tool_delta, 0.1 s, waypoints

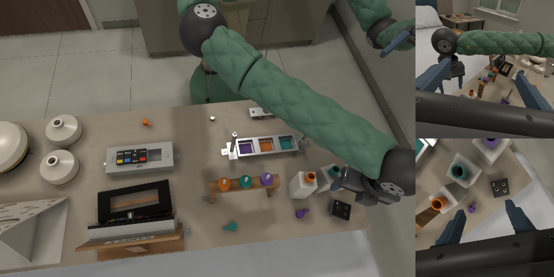R 366 659 201, 4 99 12, 92 1 -39, 68. L 425 407 390, -78 18 -60, -61 5 79, 110. Camera 835, 0 88 48, 100 0 0

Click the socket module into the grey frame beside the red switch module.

R499542558498503507500 L500500500500500500500
